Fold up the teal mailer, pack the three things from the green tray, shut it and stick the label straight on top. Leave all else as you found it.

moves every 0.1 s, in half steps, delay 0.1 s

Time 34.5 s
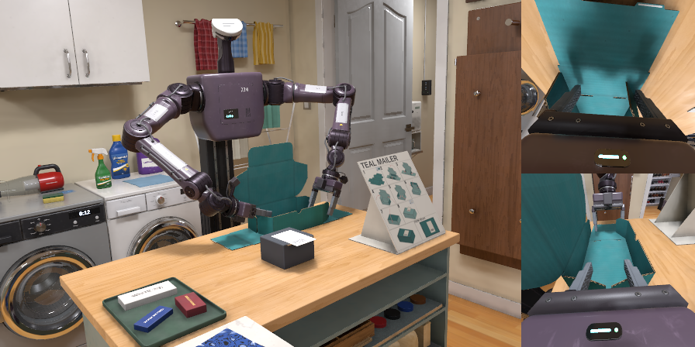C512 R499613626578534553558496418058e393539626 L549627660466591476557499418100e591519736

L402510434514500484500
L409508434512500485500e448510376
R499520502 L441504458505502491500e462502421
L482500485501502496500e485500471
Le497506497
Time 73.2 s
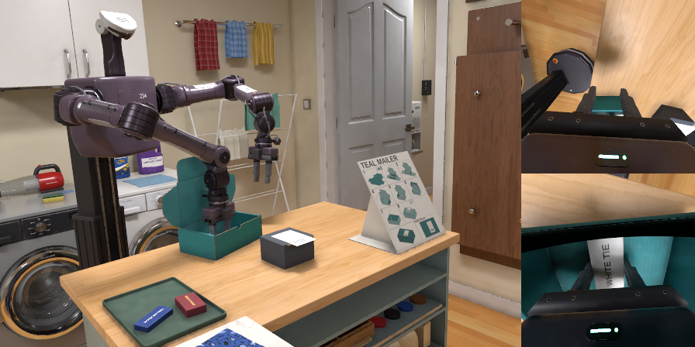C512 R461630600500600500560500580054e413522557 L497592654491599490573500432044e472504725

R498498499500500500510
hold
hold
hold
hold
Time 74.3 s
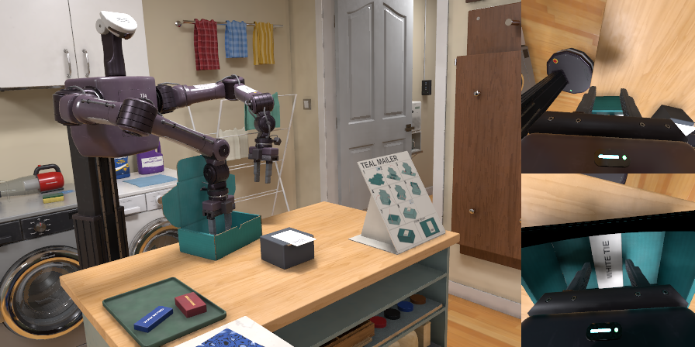C512 R461622600501600502561498579064e413520555 L498592654491599490573500432044e472504725

R488404449513526492500e442456431 Le502502494
R477432414509534499500
R471464388504538501500
R470488381501538504500
R468506379500538506500
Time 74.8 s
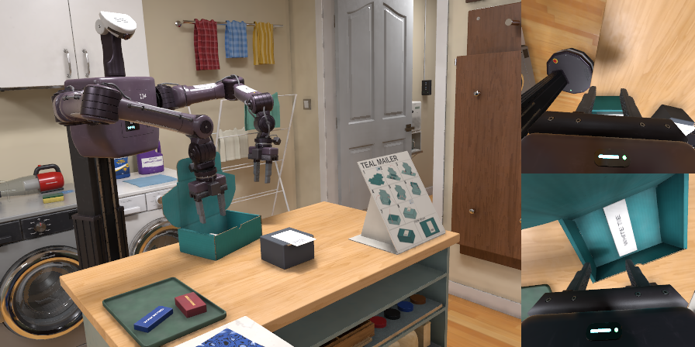C512 R456604580507599508581490558064e396509537 L497592653491599490573500432044e472504725

R468514379499538504500
R467518378499540504500e446504473
R467520378499540504500e453502477
R468520379497538503500
R468520379497538503500
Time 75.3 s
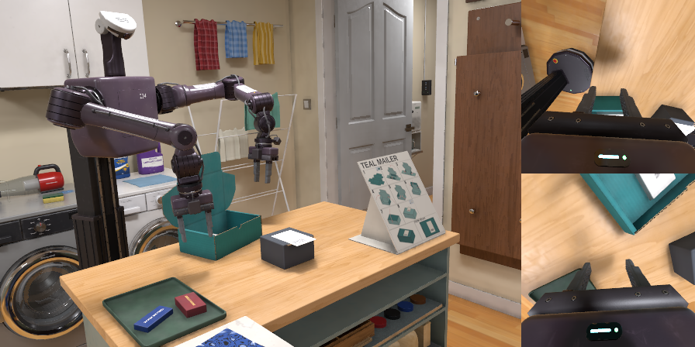C512 R448608547505600505597494524064e379510528 L497592654491599490573500432044e472504725

R470520379499538504500
R470520381499538504500
R468520381497538503500
R468520381497538503500e508508503
R468520381497540503500
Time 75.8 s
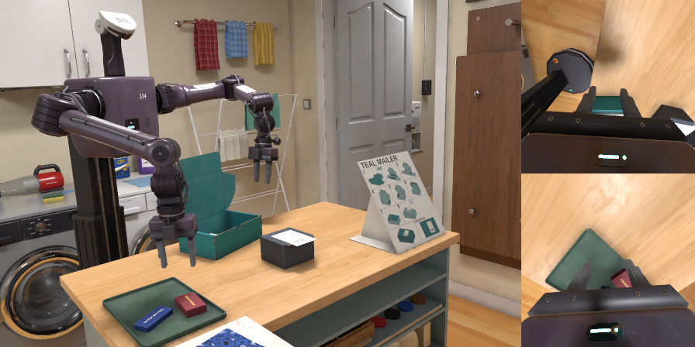C512 R440614513503600503599497488064e371514525 L497592653491599490573500432044e472504725

R473518384497538503500
R473518395497534503500
R476516407497530503500
R481510428497524501500
R489502464
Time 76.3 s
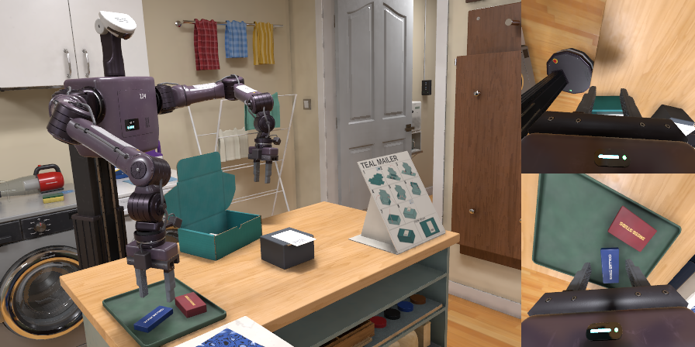C512 R433620483500600501590500457064e379519528 L497592653491599490573500432044e472504725

hold
hold
R497498503500502500500
R499498504
hold
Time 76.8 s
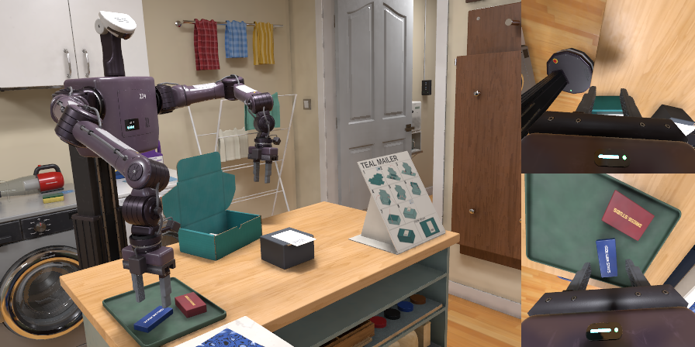C512 R432620480500600500589500454064e383522530 L497592653491599490573500432044e472504725

hold
hold
R494496506
R495496509
hold
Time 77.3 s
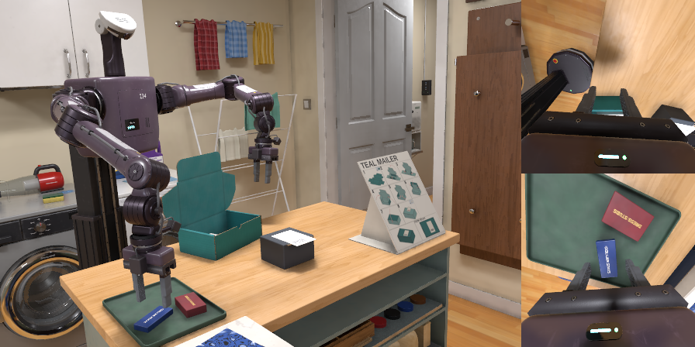C512 R432620480500600500589500454064e383521530 L497592653491599490573500432044e472504725

hold
hold
R497508509499498502494
R498520512
R500524513
R500524511
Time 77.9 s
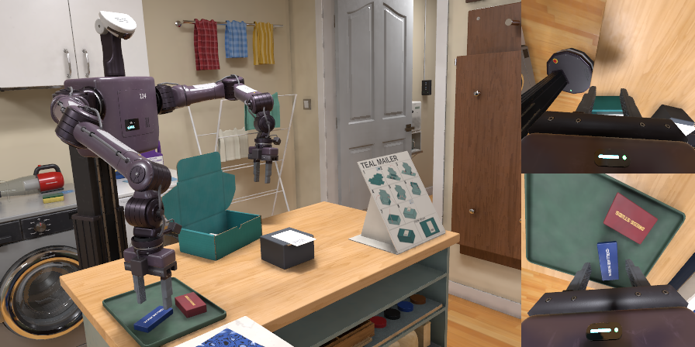C512 R432622482499600500589501454064e383523531 L497592653491599490573500432044e472504725

R499530508
R498532506498498499500e522522516
R497520503
hold
hold
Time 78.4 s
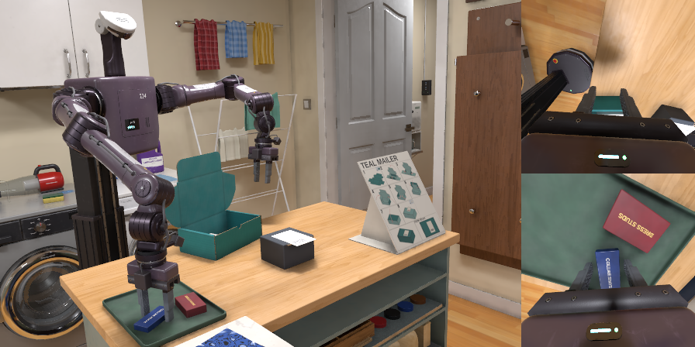C512 R433630483499600500589500455058e386527533 L497592653491599490573500432044e472504725

hold
hold
R496496505500500500466
hold
hold
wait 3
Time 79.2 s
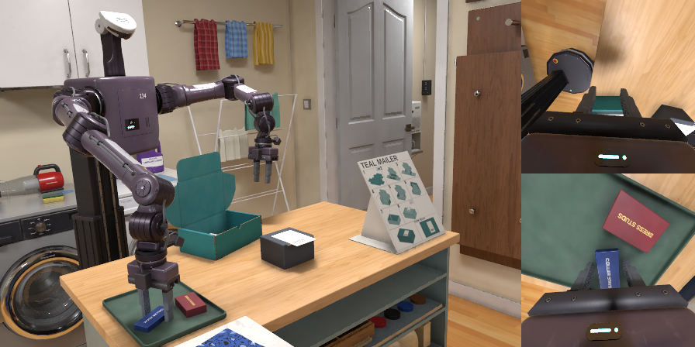C512 R433630483500600500589500455047e386527533 L497592653491599490573500432044e472504725

hold
hold
hold
R496484505
R497468508
R501438528501492498500
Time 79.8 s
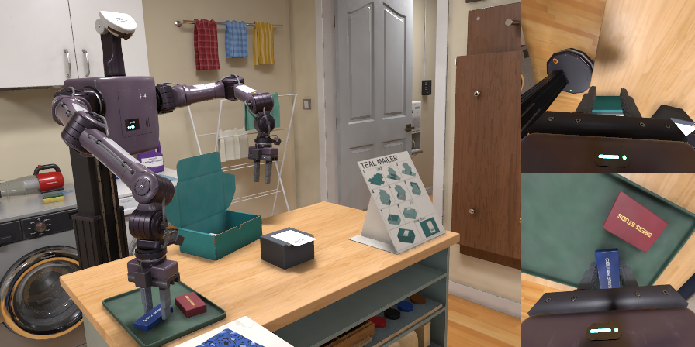C512 R433628483500600499589500455039e385526532 L497592653491599490573500432044e472504725

R503416552503482499500
R508424586503472499500
R515450615503460497500
R521466628503454497500
R523472629503454497500
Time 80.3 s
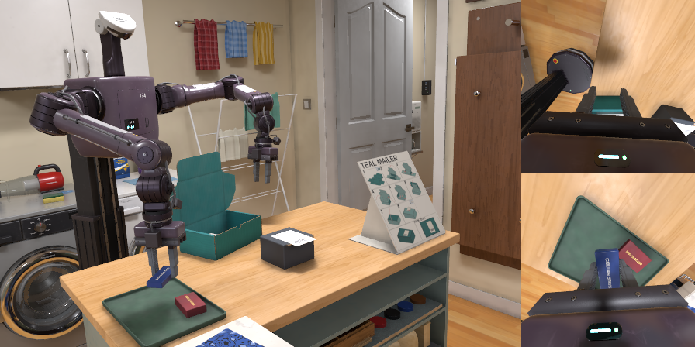C512 R436612503502600501598498479039e371513525 L497592653491599490573500432044e472504725

R522474631503454497500
R520476630503454497500
R520478630503454497500
R520482630502454494500e533490509
R519484632502454494500e542486513
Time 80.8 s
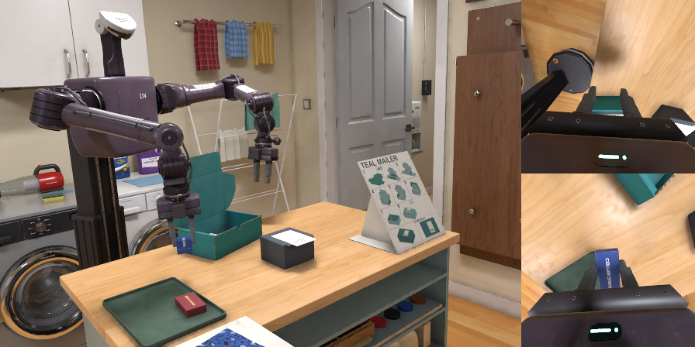C512 R443605538504600504597495523039e370510525 L497592653491599490573500432044e472504725

R520486630502454494500
R523486629502454494500
R520490630502454494500
R519504627502454494500
R519518621502458494500
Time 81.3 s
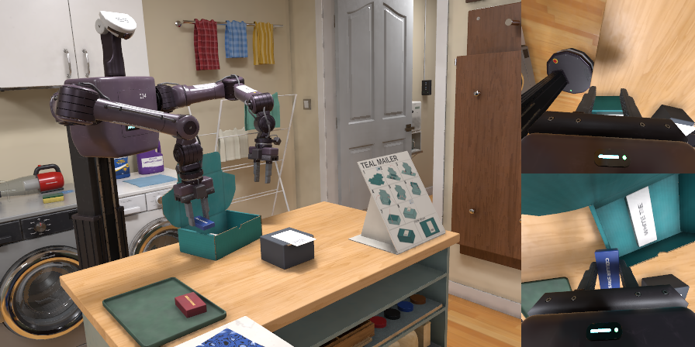C512 R449603574507599508577490562039e384508530 L497592653491599490573500432044e472504725

R511516578501472496500
R501504526
hold
R495498496
hold
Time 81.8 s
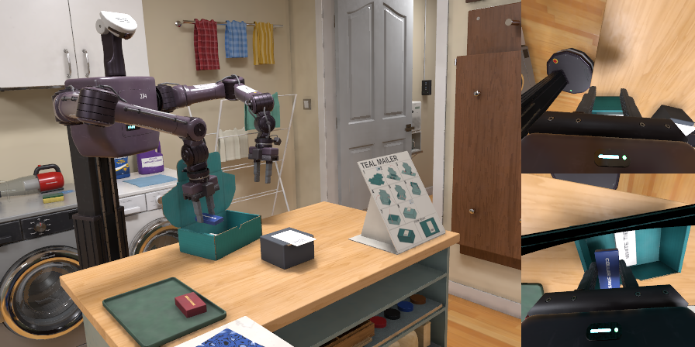C512 R451605588507599510566488574039e393511535 L497592654491599490573500432044e472504725

hold
R498500499
R499500496
hold
hold
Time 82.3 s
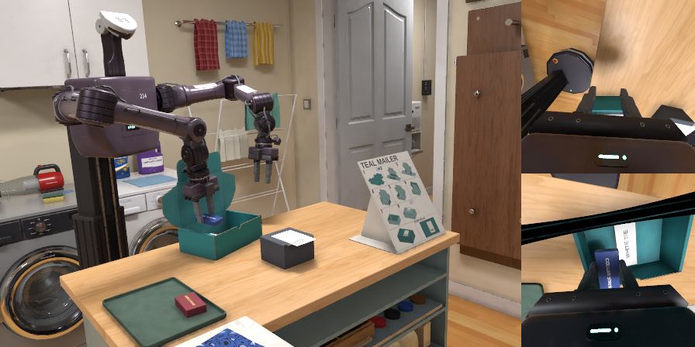C512 R452605587507599510566488574039e393511535 L498592654491599490573500432044e472504725

hold
hold
R496540501494496504500
R496580501488490509500
R495594502487488508500
R495588502487490506500
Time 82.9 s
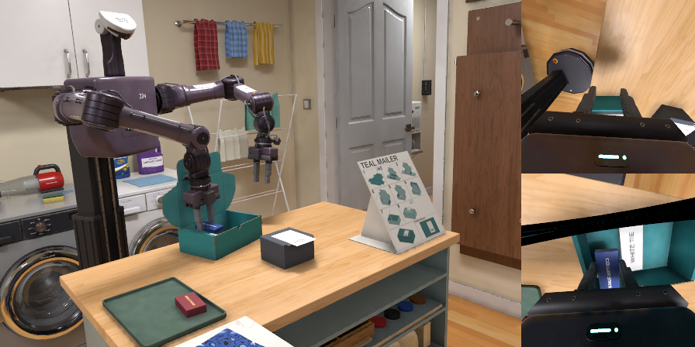C512 R451614587503600506564493577039e398515539 L497592654491599490573500432044e472504725

R495568502490494503500
R496542499
R496520499
hold
hold
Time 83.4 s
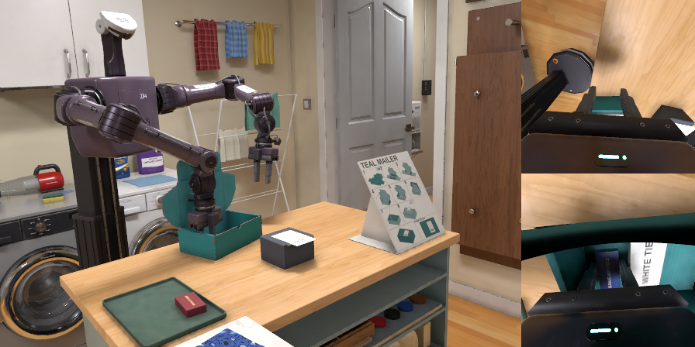C512 R451630587500600499560500580039e403523545 L497592654491599490573500432044e472504725

hold
R498500499500500500510
R498500499500500500507
hold
hold
R496494499
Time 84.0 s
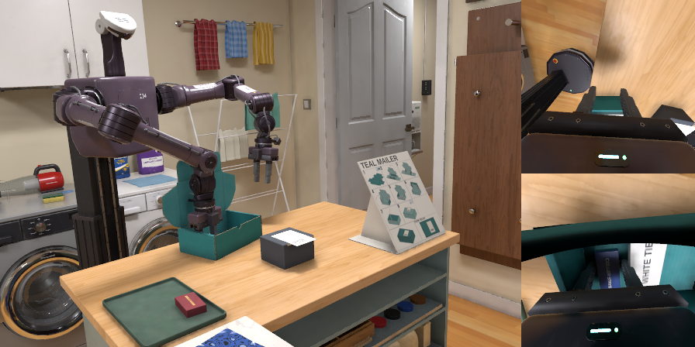C512 R451630587500600499560500580049e404523545 L497592654491599490573500432044e472504725

R496474501
R498448499503502499500
R499414496510508495500
R499394485514514490500
R499410449512516491500e441452452
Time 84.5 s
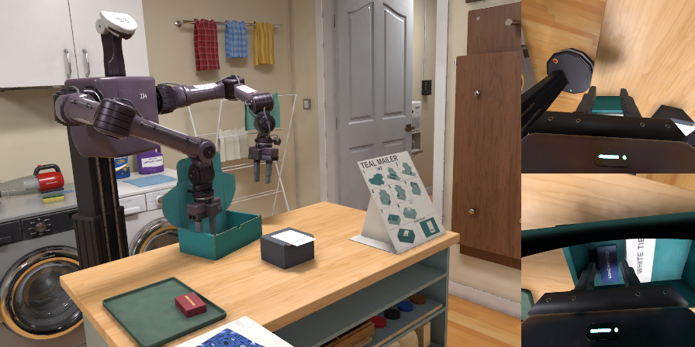C512 R451619587502600503562497578046e400518541 L498592654491599490573500432044e472504725

R497440412508516496500
R497472389502514501500
R498494379499514504500
R497504376497514503500
R494506377497514503500
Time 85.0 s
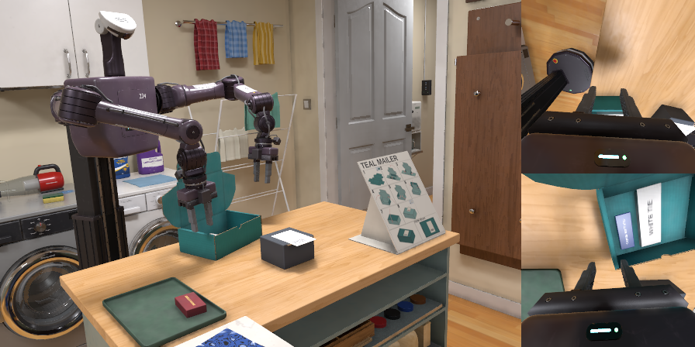C512 R451606564506600507572491569046e384510530 L497592653491599490573500432044e472504725

R494510377496512505500
R494514379496512505500
R496520380497514503500e509502503
R496526380495514502500
R497526382495512502500
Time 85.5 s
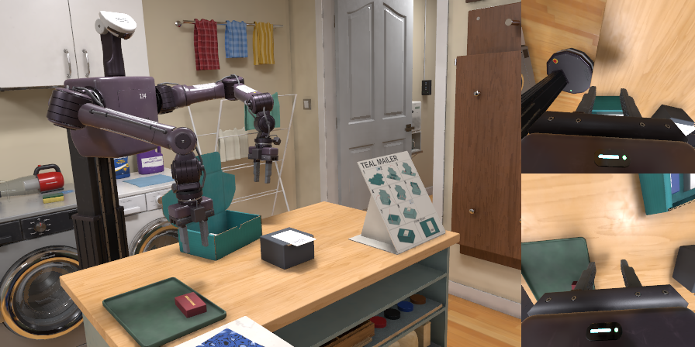C512 R450610530502600504581495559046e380510528 L497592653491599490573500432044e472504725

R495528386495512502500
R497526393496512501500 L497498501
R494524402497510503500
R495516428497508501500
R500504470496504499500
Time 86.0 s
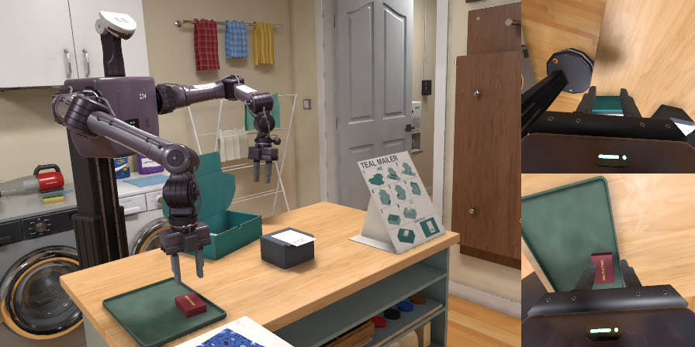C512 R449617499500600501587500550046e390517533 L497592653491599490573500432044e472504725

hold
R497496503
hold
hold
R496510505500500500513
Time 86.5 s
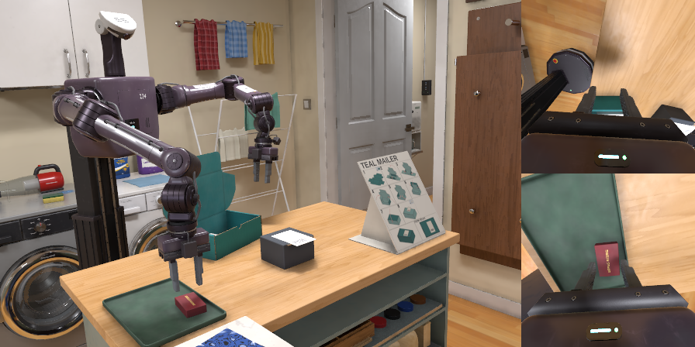C512 R450618494500600500588500548046e392519535 L497592653491599490573500432044e472504725

R494520504500498500500
R494524506
R494526506
R494536504500500500500
R495546502e534540531
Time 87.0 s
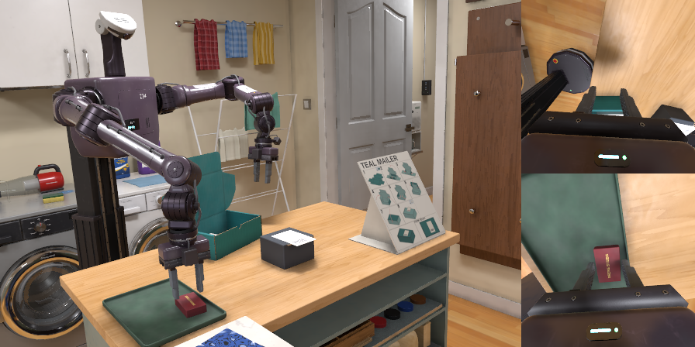C512 R449624495500600500587500549057e393522536 L497592653491599490573500432044e472504725

R497532503e525530526
hold
hold
hold
hold
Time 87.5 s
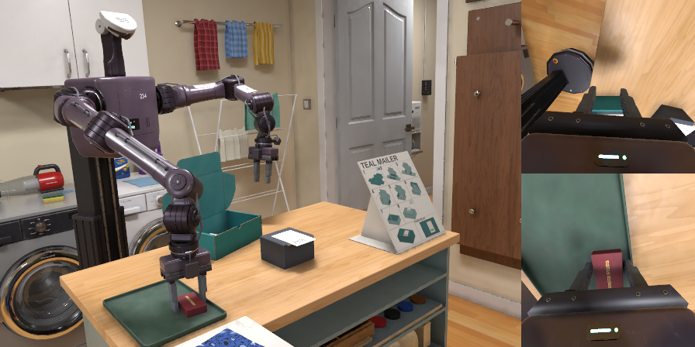C512 R449630495500600500587500549059e396527540 L497592653491599490573500432044e472504725

hold
R494496506
R491496507
hold
hold
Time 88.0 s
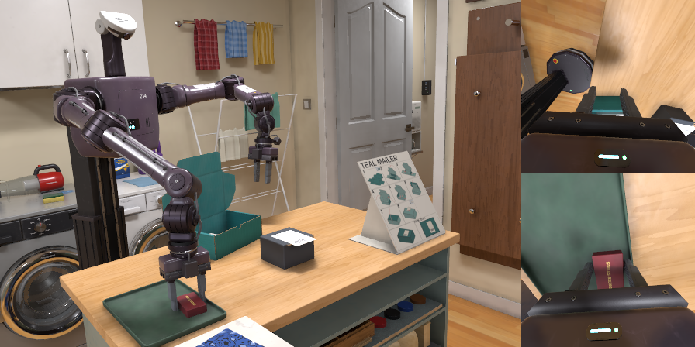C512 R449630495500600500587500549059e395526539 L497592653491599490573500432044e472504725

hold
R497496503500500500477
hold
R496498505
hold
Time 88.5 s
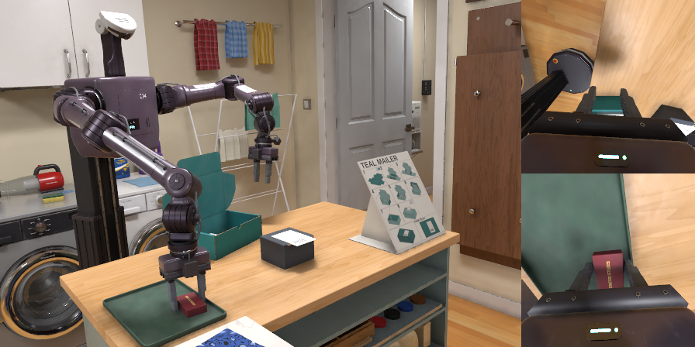C512 R449630495500600500587500549059e395526539 L497592653491599490573500432044e472504725

hold
hold
hold
R495488502
R494474504
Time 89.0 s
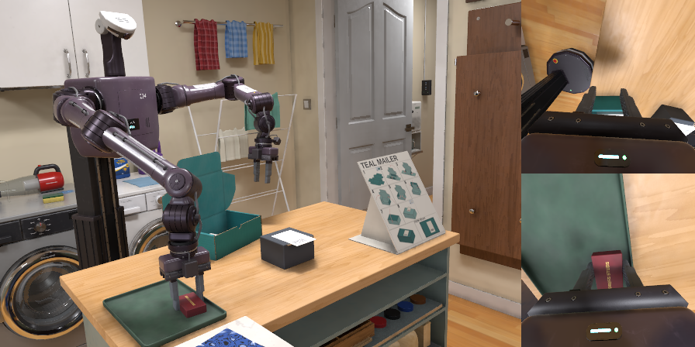C512 R449630495500600500587500549049e395526539 L497592653491599490573500432044e472504725

R499444521500498500500
R501414545500496500500
R509414577503494499500
R515440609504492499500
R519458626503490499500
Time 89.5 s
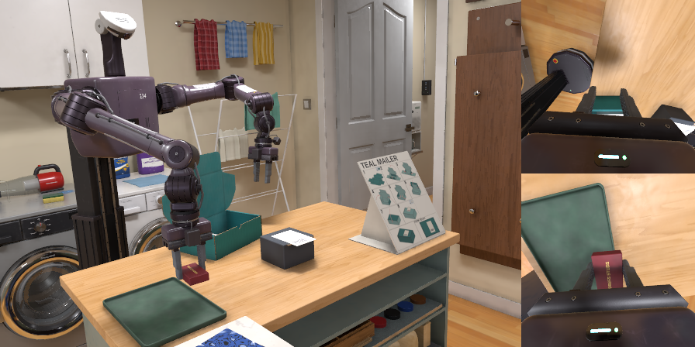C512 R451613507501600501585499552049e386514531 L497592653491599490573500432044e472504725

R523462629503490499500
R523462627505490498500e513478507
R521464626505490498500
R519468626503490497500
R521472628503490497500
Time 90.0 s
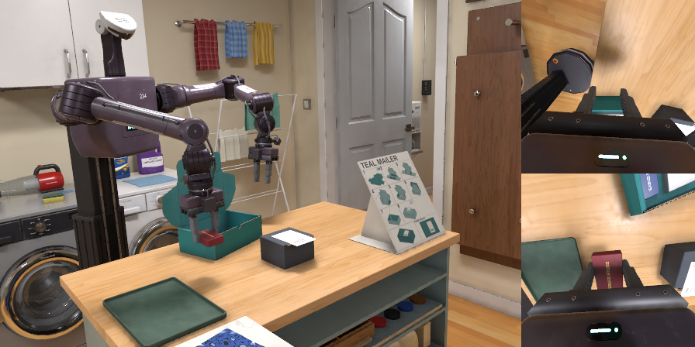C512 R458603542503600503580496560049e385507531 L497592653491599490573500432044e472504725

R522484631503490497500
R522498631503490499500
R523506629503490499500
R523508629503488497500e561510549
R521510628504488495500e559512555
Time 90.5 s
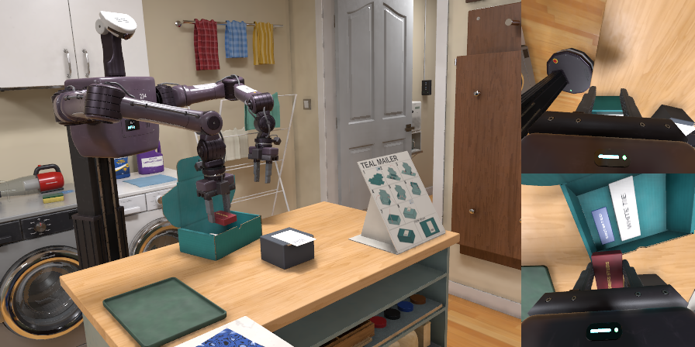C512 R464602577504600506574493567049e398509539 L498592654491599490573500432044e472504725

R521512628504490495500e560514559
R521510628503490497500
R521510626503490497500
R515508590
R504500535501498498500
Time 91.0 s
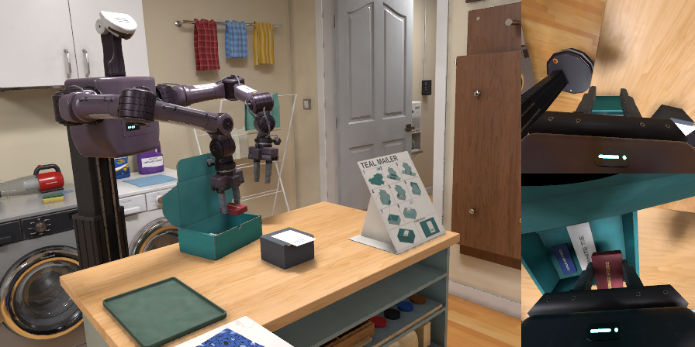C512 R471605612506599509566489574049e414512556 L498592654491599490573500432044e472504725

hold
hold
R497498497
hold
R497510501498498499500
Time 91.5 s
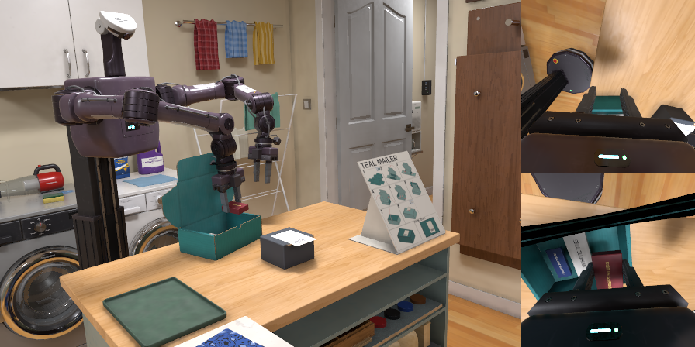C512 R471605614507599509566488574049e415513559 L497592653491599490573500432044e472504724

R499548496494494504500
R501580490489490507500
R502592488487488506500
R501584490489490507500
R499562496494494504500
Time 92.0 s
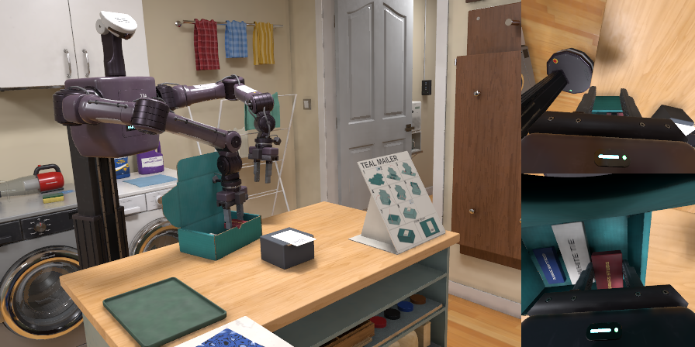C512 R472623612501600502561498579049e419520567 L498592654491599490573500432044e472504725

R497538497498498499500
R495516496
hold
hold
R497498501
